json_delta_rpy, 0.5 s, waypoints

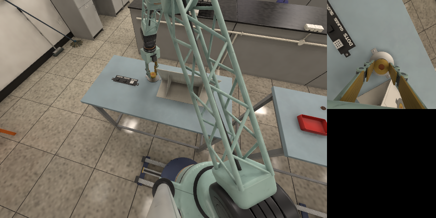R 750 525 871, 0 0 -100, 79 -61 0, 56. Base. Camera 42 228 1629, 46 13 -88, 27 -96 0

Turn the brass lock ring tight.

{"arm": {"rotation": {"roll": 0.0, "pitch": 0.0, "yaw": 5.7}, "grip": 0.38}}
